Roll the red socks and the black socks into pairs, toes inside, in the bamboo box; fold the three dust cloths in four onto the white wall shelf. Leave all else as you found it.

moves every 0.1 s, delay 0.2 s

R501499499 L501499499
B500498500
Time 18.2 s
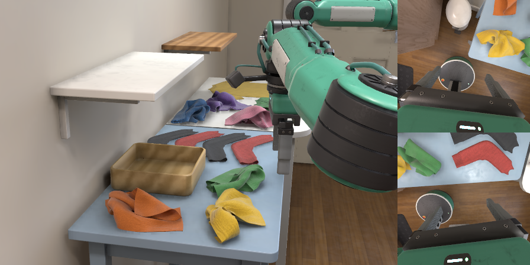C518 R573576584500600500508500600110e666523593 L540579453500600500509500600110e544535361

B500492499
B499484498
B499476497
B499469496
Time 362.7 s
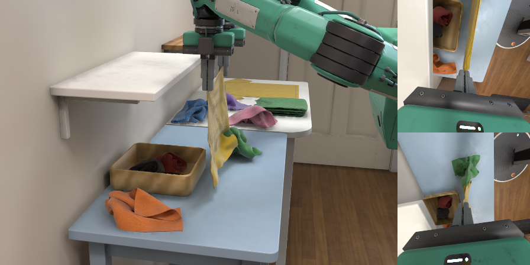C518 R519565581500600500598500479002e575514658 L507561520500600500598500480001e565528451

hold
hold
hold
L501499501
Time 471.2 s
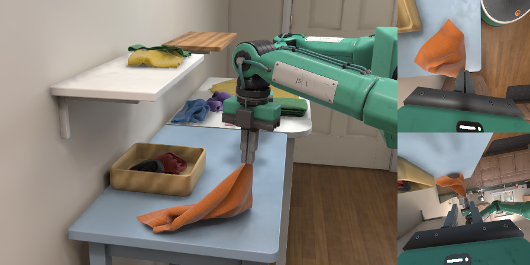C518 R543595570489531406599500488029e589561705 L530586484498600501589502455002e599551423

L508466505500495499500
L506466505499495499500
L504467506499496499500
L503468508500496499500e489485507
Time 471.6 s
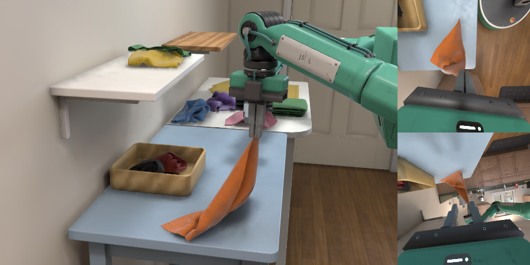C518 R543595570489531406599500488029e589561705 L533574485499600501592501461002e597548424

L503467510500496499500
L502466512500495500500
L502466513500495500500
L502468515500496500500
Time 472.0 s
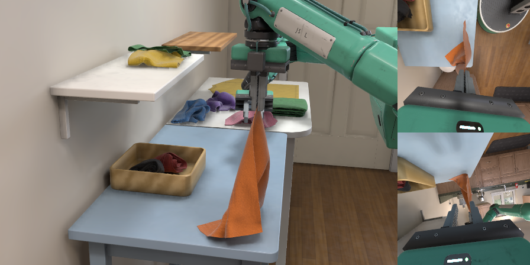C518 R543595570489531406599500488029e589561705 L533558490500600501595500468002e592541427

L502470516500496500500
L502472516500496500500e489479512
L502475516500496500500e492478511
L502478517500497500500e493479511
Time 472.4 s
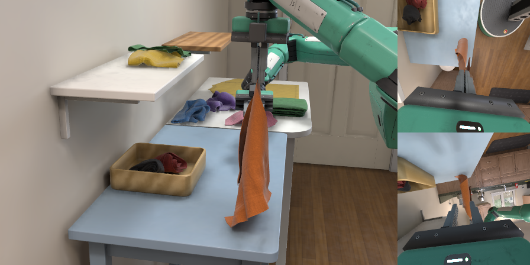C518 R543595570489531406599500488029e589561705 L533546496500600501596500473002e587534431

L502481517500498500500e492481512
L501484517500498500500e494479512
L500485518500498501500e495478512
L500486519500498501500e496477513
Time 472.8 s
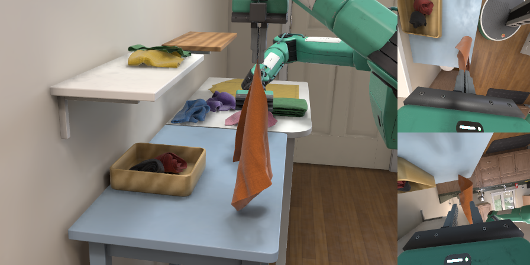C518 R543595570489531406599500488029e589561705 L533539503500600501597500476001e585525436

L500487520500498500500e497476514
L500489520500498500500
L500492519500498500500
L500496512
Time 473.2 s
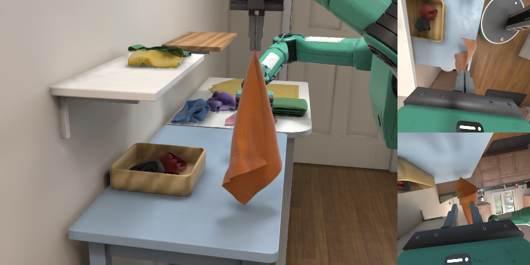C518 R543595570489531406599500488029e589561705 L533534510500600500598500478001e583516441

L501498505
hold
hold
hold
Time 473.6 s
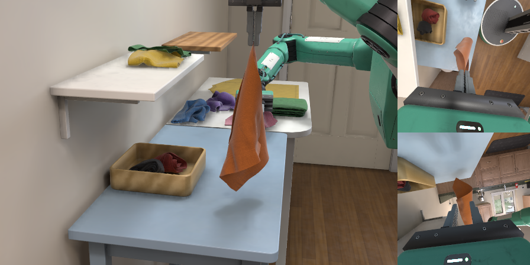C518 R543595570489531406599500488029e589561705 L533534513500600501598500479001e582515443

hold
hold
hold
hold
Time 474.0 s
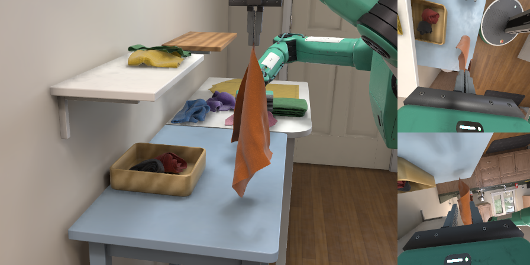C518 R543595570489531406599500488029e589561705 L533534513500600501598500479001e582515443

hold
hold
hold
hold
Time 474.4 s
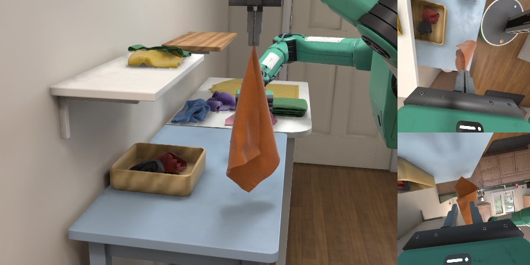C518 R543595570489531406599500488029e589561705 L533534513500600501598500479001e582515443

hold
hold
hold
hold
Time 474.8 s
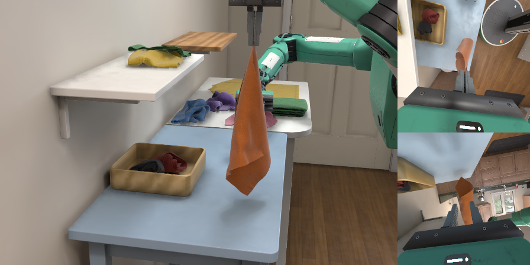C518 R543595570489531406599500488029e589561705 L533534513500600501598500479001e582515443

hold
hold
hold
hold
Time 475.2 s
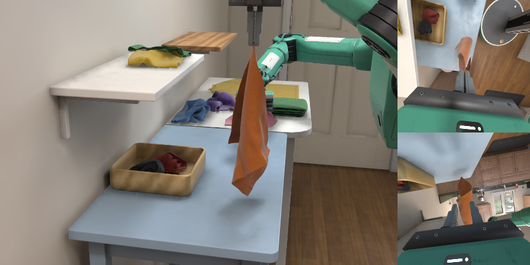C518 R543595570489531406599500488029e589561705 L533534513500600501598500479001e582515443

hold
hold
hold
hold
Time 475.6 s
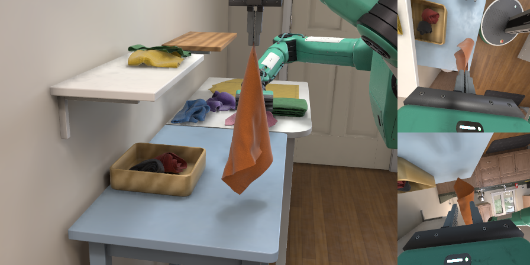C518 R543595570489531406599500488029e589561705 L533534513500600501598500479001e582515443

hold
hold
hold
hold
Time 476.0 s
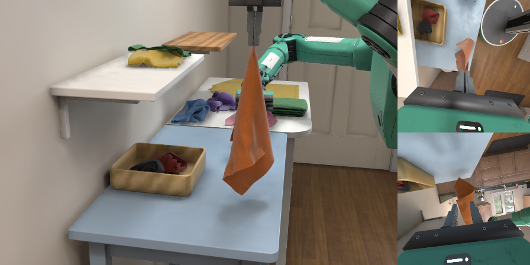C518 R543595570489531406599500488029e589561705 L533534513500600501598500479001e582515443

hold
hold
hold
hold
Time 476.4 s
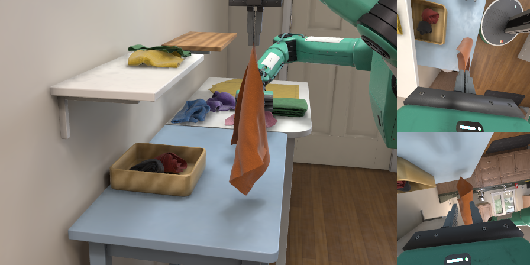C518 R543595570489531406599500488029e589561705 L533534513500600501598500479001e582515443

hold
hold
hold
hold
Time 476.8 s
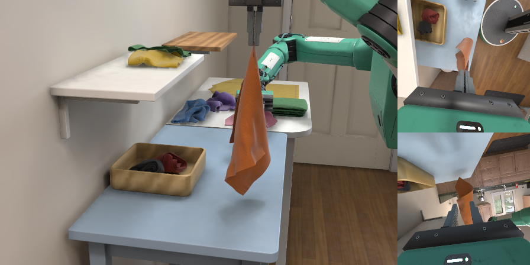C518 R543595570489531406599500488029e589561705 L533534513500600501598500479001e582515443

hold
hold
hold
hold
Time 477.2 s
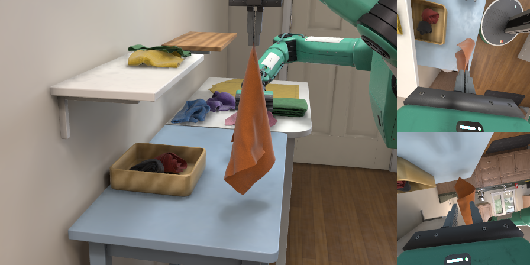C518 R543595570489531406599500488029e589561705 L533534513500600501598500479001e582515443

hold
hold
hold
hold
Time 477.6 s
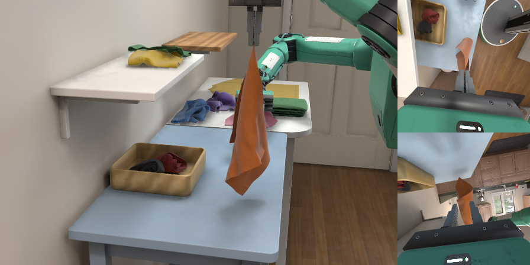C518 R543595570489531406599500488029e589561705 L533534513500600501598500479001e582515443

hold
hold
hold
hold
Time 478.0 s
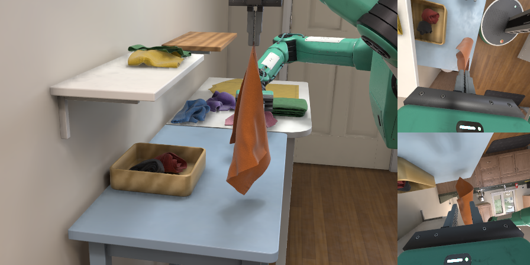C518 R543595570489531406599500488029e589561705 L533534513500600501598500479001e582515443

hold
hold
hold
hold
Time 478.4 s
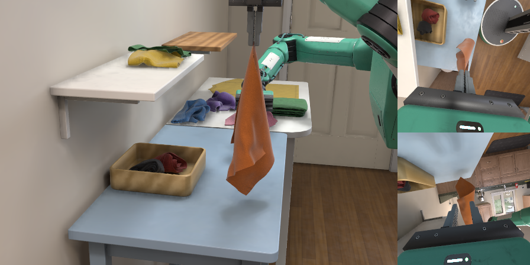C518 R543595570489531406599500488029e589561705 L533534513500600501598500479001e582515443

hold
hold
hold
hold
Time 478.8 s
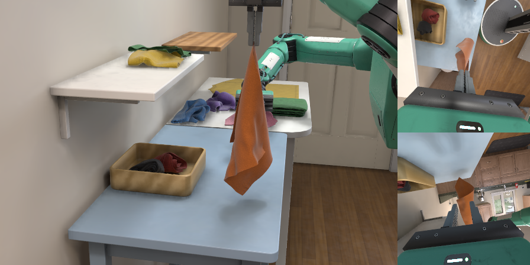C518 R543595570489531406599500488029e589561705 L533534513500600501598500479001e582515443

hold
hold
hold
hold
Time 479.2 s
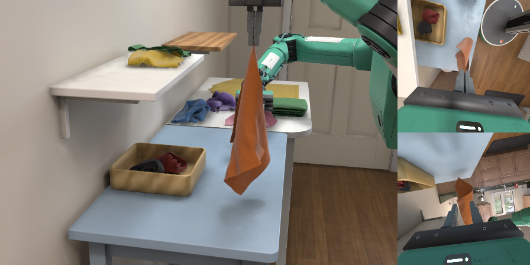C518 R543595570489531406599500488029e589561705 L533534513500600501598500479001e582515443

hold
hold
hold
hold
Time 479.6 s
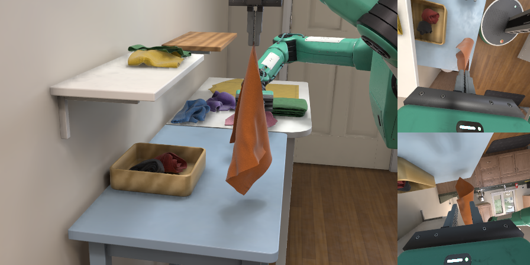C518 R543595570489531406599500488029e589561705 L533534513500600501598500479001e582515443

hold
hold
hold
hold
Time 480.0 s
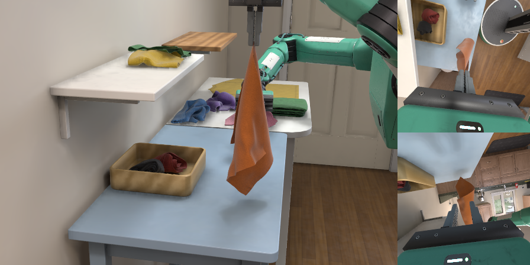C518 R543595570489531406599500488029e589561705 L533534513500600501598500479001e582515443

R507496491499502500500 L501499501500497500500
R512493482499503501500 L501499501500495500500
R515492477499503501500 L501499500500493501500
R513492477499503500500 L502499500500491501500
R513493477498504500500 L502499501500490500500
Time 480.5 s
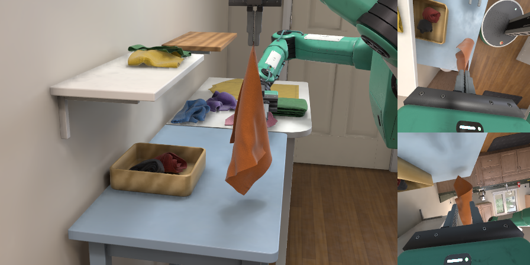C518 R547593563485529406599500484029e585555701 L532534513499600501599501487001e582515443

R511493478498504501503 L501499501500489500500
R510494479499504501500 L501499501500488500500
R507494479499504500500 L501498501500487500500e502495502
R505495478499503500500 L502498500500487500500
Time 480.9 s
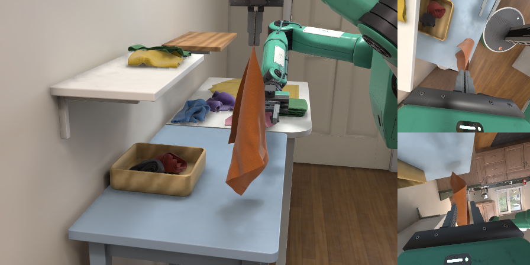C518 R550591554480527406598501479032e580546693 L532534513500600501600500502001e583514443

R503496479498503501500 L502498501500487500500
R502496479498504501500 L502499501500486500500
R500497480499504500500e489496476 L501499501500486500500
R499497480499503500500e490497477 L501499501500487500500
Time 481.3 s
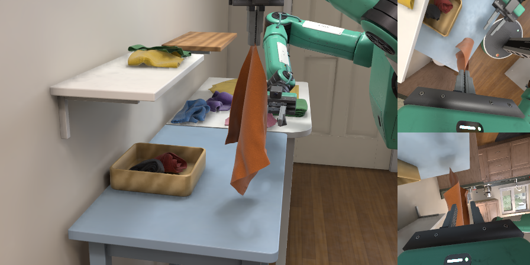C518 R552589545475525407597501474032e575539682 L533534513500600501598500521001e584513443

R500497480498503501500 L502499502500487500500
R499497480498504501500 L502499501500488500500
R499497479499504500500 L502499501500488500500
R499498479499504500500 L501499501500489500500
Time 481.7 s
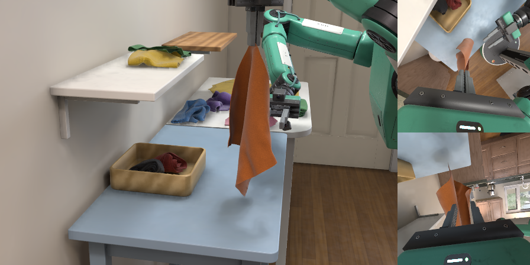C518 R550588535469523408595500469032e571537672 L533534513500600501591500541001e584512443

R499498479498504501500 L501499501500491500500
R498498481498503501500 L501498501500493500500
R498498482499503500500 L502498501499494500500e502496501
R499498488 L502499501499496501500
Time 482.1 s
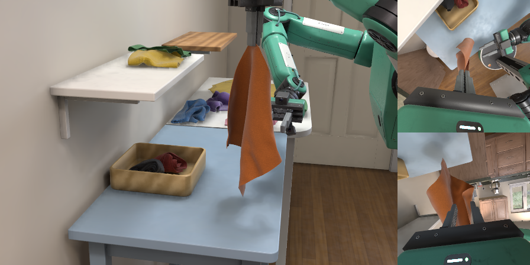C518 R550588527465521409594500465032e568536661 L532534513500600501586499552001e584512443

R501499496
hold
hold
hold
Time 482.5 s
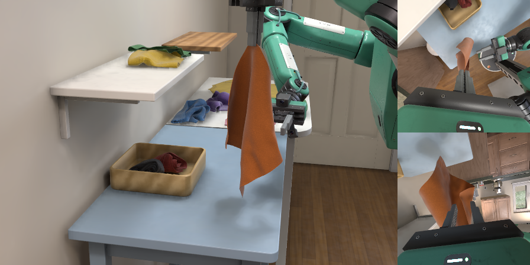C518 R549588524464521409593500463032e567535657 L533534513499600500584500554001e585511443

hold
hold
hold
hold
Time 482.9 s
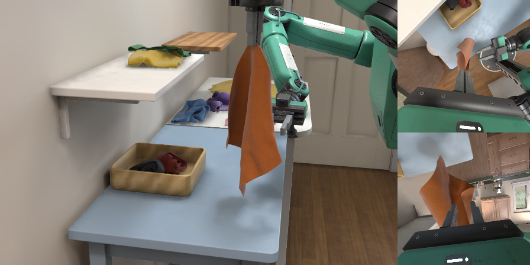C518 R549588524464521409593500463032e567535657 L533534513500600500584500554001e585511443

hold
hold
hold
hold
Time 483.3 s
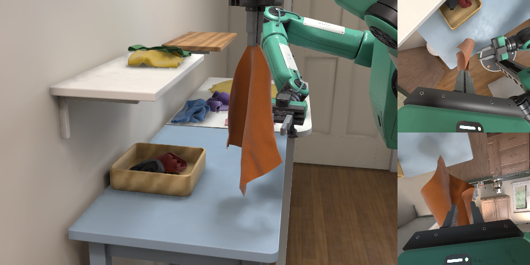C518 R549588524464521409593500463032e567535657 L532534513500600500584500554001e585511443

hold
hold
hold
hold
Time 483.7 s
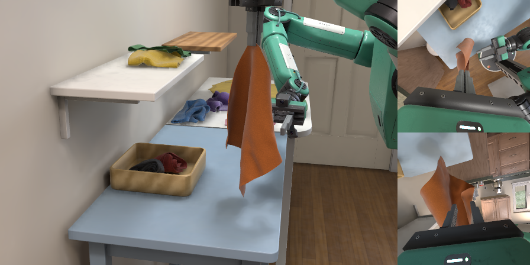C518 R549588524464521409593500463032e567535657 L532534513500600500584500554001e585511443

hold
hold
hold
hold
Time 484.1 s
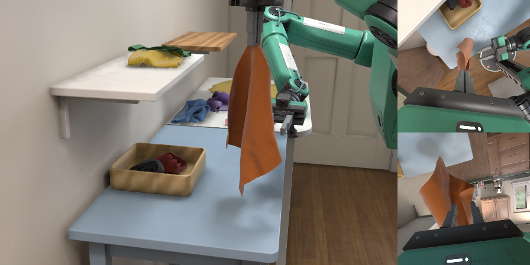C518 R549588524464521409593500463032e567535657 L532534513500600500584500554001e585511443

R498502493
R495504485
R494506482
R494505484
R496504486
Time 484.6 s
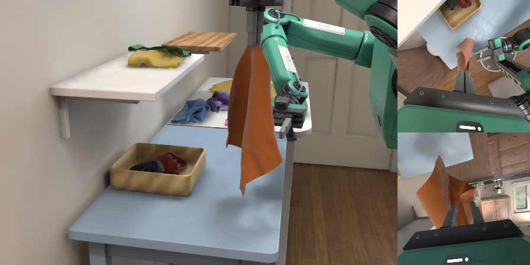C518 R547590518464521409593500463032e566537653 L532534513500600500584500554001e585511443

R496502488
R497502490
R498502491
R498501492
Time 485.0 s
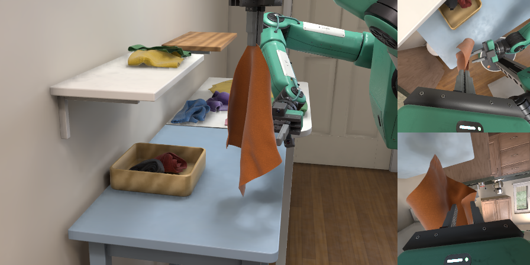C518 R545592512464521409593500463032e565539647 L532534513499600500584500554001e585511443

R498500492
R499500493
R500500495
R501500498
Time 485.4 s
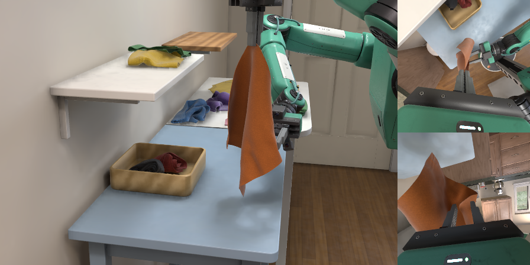C518 R544593509464521409593500463032e564540644 L532534513500600500584500554001e585511443

hold
hold
hold
R502499500499500500490
R503499500499500500478
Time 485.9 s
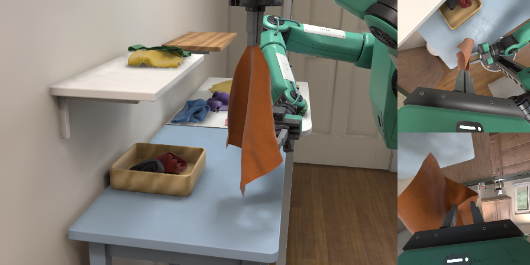C518 R544593509464521409593500463032e564541643 L532534513500600500584500554001e585511443

R503499500
R503498500500501500495
R503498500500500500495
R503499500
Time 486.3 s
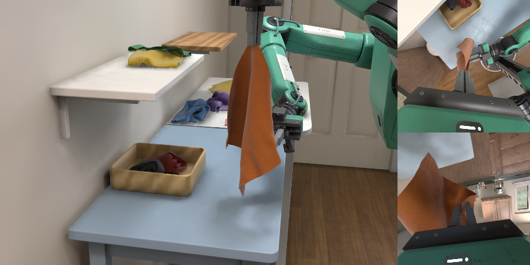C518 R544593508463520409593500462002e564541642 L532534513500600500584500554001e585511443

hold
hold
hold
hold
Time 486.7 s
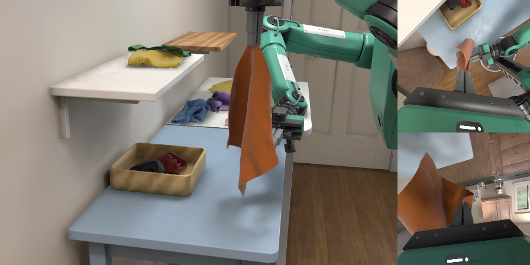C518 R545593508464520409593500463002e564541643 L532534513500600500584500554001e585511443

hold
hold
hold
hold
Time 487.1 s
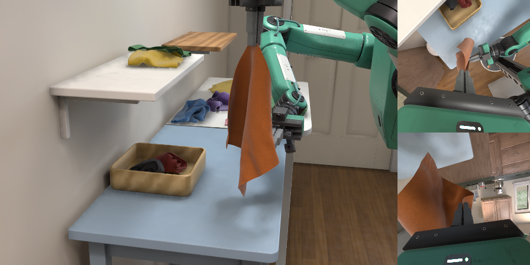C518 R545593508464520409593500463002e564541642 L532534513500600500584500554001e585511443

hold
hold
hold
hold
hold
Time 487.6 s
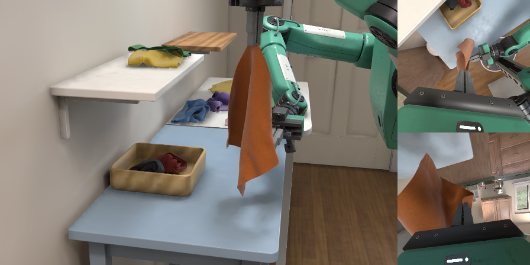C518 R545593508464520409593500463002e564541642 L532534513500600500584500554001e585511443

hold
hold
R502498502501500500500 L502498501500499500500
R502497503 L502497500500498500500
R504495505502500500500 L502495500500496500500
